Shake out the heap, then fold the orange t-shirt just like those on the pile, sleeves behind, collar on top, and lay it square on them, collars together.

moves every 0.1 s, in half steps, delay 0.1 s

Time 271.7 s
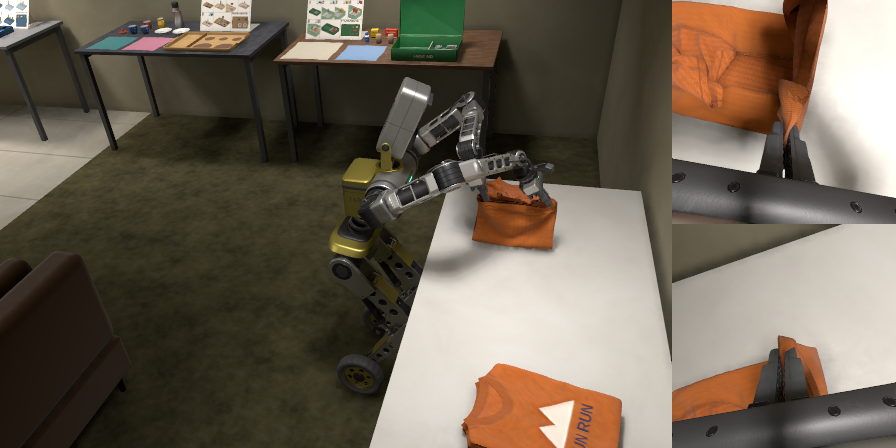C535 R661793677560579491472510404005e568738644 L610793692536593499472510404005e606734762

R489500461500508500500e484488485 L491500475500508500500 B500500521
R487500462500508500500 L491500475500508500500e493496479 B500500522
R486500458500508500500 L490500474500508500500 B500500523
R487498457500508500500 L489500472500508500500 B500500523
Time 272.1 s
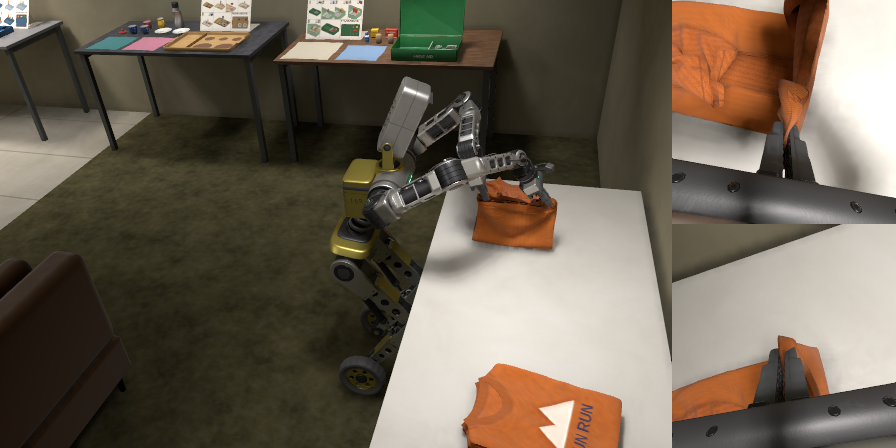C535 R661793677560579491473510404005e569736643 L610793692536593500473510404005e602734763

R486500456500508500500 L491500471498510501500 B500500523
R486500454500510500500 L491500471498510501500 B500500524
R485500452500510500500 L489500470500510500500 B500500524
R485500452500510500500 L488500468500510500500 B500500524
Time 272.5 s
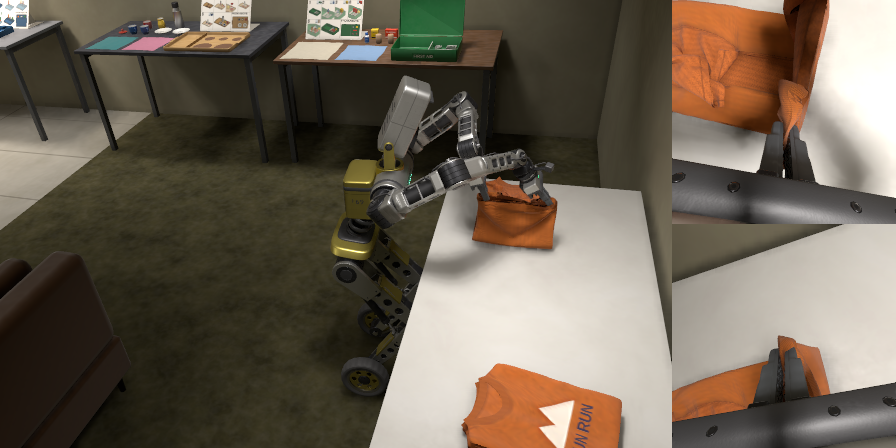C535 R662793678560579492473511404005e572735641 L610793693536593499473510404005e599735764

R485500452498508501500e479488479 L490500467500510500500 B500500525
R485500452498510501500 L490500469500510500500 B500500525
R485500452500510500500 L490500469500510500500 B500500525
R484500450500510500500 L490500467500510500500 B500500525
